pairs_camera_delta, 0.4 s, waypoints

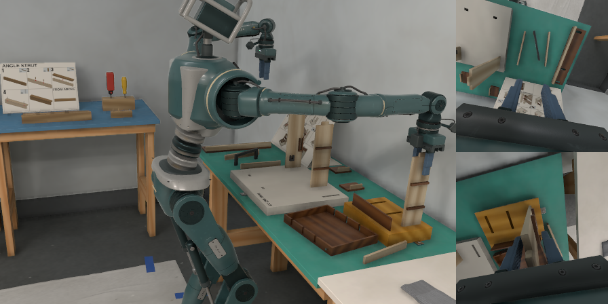R 597 52 1491, -3 95 32, 35 31 -88, 36. L 155 -327 2071, -4 94 33, -35 -32 88, 36. Base. Camera 744, 3 -95 -32

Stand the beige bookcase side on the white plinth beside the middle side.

R: position x=+0 y=+0 z=+0 grip=-36 | L: position x=+0 y=+0 z=+0 rotation rx=+0.0 ry=-0.1 rz=+0.0 | base forward=+0 left=+0 turn_left=+0.0
